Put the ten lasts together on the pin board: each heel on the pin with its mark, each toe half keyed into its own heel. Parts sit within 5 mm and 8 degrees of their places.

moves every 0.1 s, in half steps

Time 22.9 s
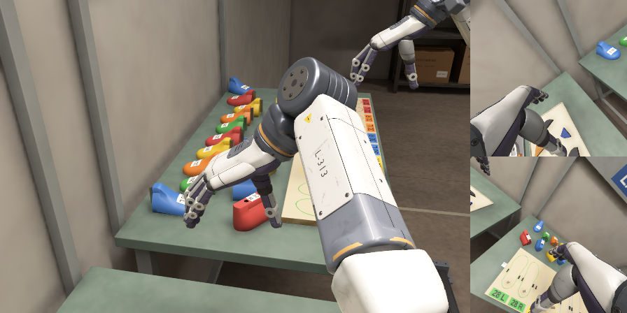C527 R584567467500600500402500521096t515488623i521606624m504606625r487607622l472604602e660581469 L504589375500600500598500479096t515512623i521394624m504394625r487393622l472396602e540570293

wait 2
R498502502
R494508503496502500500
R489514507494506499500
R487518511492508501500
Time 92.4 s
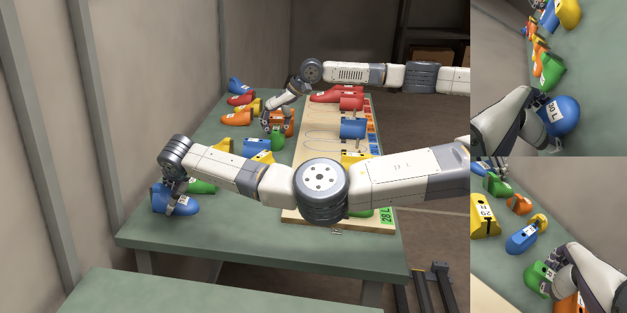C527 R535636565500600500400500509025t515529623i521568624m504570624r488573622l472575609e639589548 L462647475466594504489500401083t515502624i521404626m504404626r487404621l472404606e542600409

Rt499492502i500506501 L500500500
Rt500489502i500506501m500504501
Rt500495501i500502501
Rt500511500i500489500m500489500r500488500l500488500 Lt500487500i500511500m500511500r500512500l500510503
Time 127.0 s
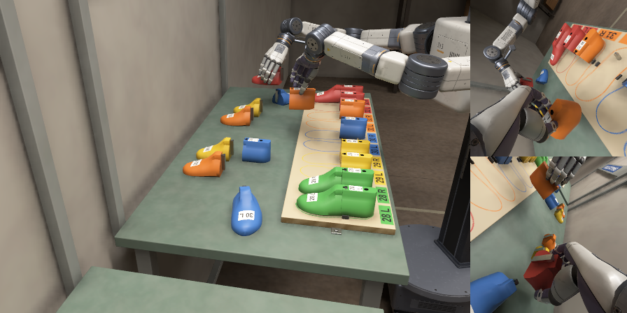C527 R540621663467594510469500405070t516507625i521592625m504592625r488586622l472587609e630594714 L561610592466594505479498402020t517469624i522433625m504434625r488439622l472438609e622576508

R607498463500492498500e563488549 L590494508500504498500e519488452
R607498463498492500500e564482545 L590496506e521488454
R607498463498494500500 L590498506500504500500e521494458
R606500465498494498500 L588500505e518490468
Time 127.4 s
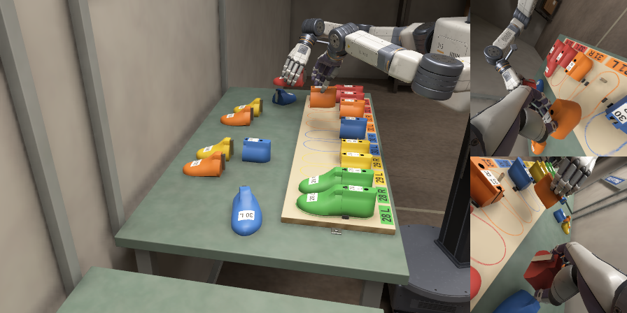C527 R562620656466594509473500404070t516507625i521592625m504592625r488586622l472587609e643591724 L579610593466594506476498403020t517469624i522433625m504434625r488439622l472438609e626574499

R604500465498494498500 L588502507500504500500e517490470
R607502463500494500500t500541491m501483498 L588504507e517490472
R605502463500494500500 L588508507500504498500e515494475
R602506465500494500500 L586516505e514494477
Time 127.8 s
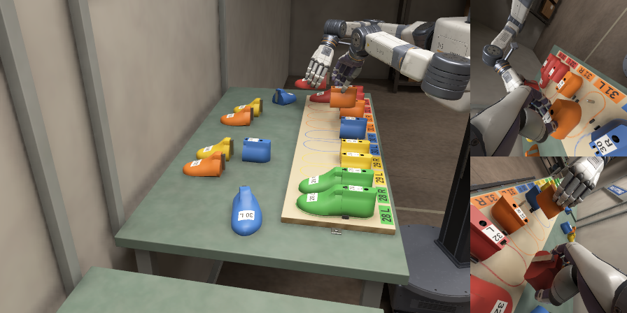C527 R584621649466594508477500403070t515507625i521592625m504592625r488586622l472587609e655587730 L597611595466594507474498404020t517469624i522433625m504434625r488439622l472438609e630572493

R583514473 L572528506
R556530482498496498500 L550540503
R527530491498498498500 L526542503t500465483
R509522495 L510536501
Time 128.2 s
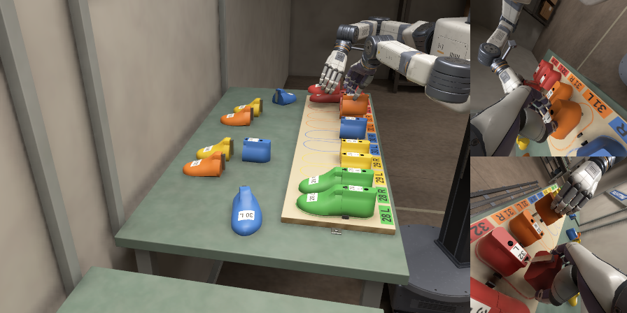C527 R594626646466594506479499402070t514507625i521592625m504592625r488586622l472587609e662585732 L606619596466594507474498404020t516469623i522433625m504434625r488439622l472438609e631574491

R500508498 L502522500
R500502500
hold
hold
hold
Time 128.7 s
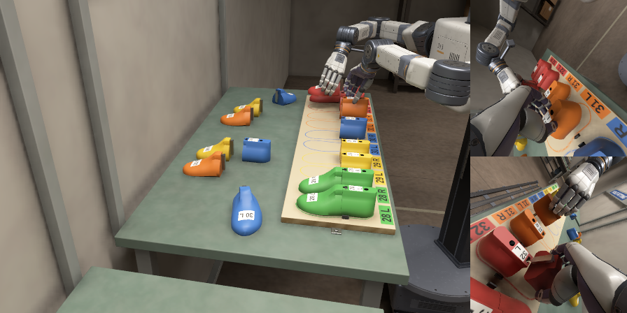C527 R594627646467594506479499402070t514507625i521592625m504592625r488586622l472587609e662585732 L606621596467594507474498404021t516469623i522433625m504434625r488439622l472438609e631576491

R506500501504504504500t503541491 L498502498504504500500
R512502499505508507500 L498508496506506501500
R512506499 L498520496506506501500
R506508499502502502500 L500528498
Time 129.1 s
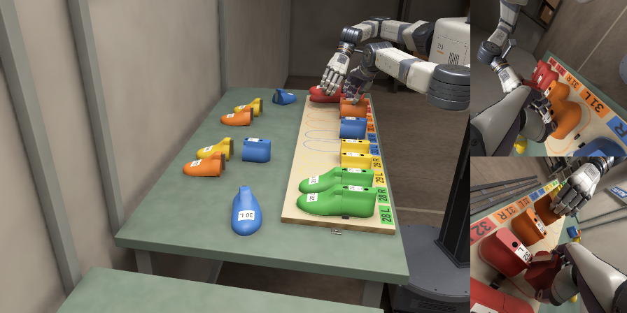C527 R596628646464593510476501403070t515507625i521592625m504592625r488586622l472587609e663584732 L606623596466594511471501404021t516469623i522433625m504434625r488439622l472438609e632579489

R502510500 L500536500
R500510500 L500536502
R500508500 L500528500
R502508500 L502516500
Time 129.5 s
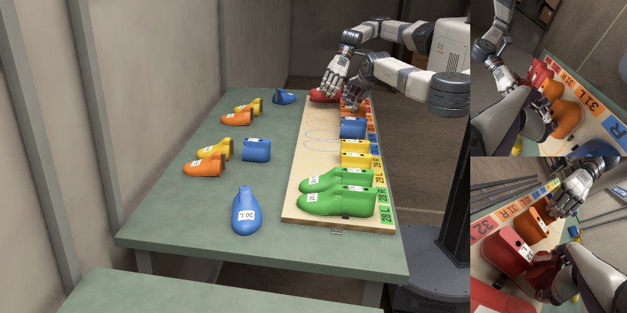C527 R596630646464593510476501403070t515507625i521592625m504592626r488586622l472587609e663584732 L606630596467594511470501405021t516469623i522433625m504434625r488439622l472438609e632583489

L502506500
hold
hold
hold
R500498498
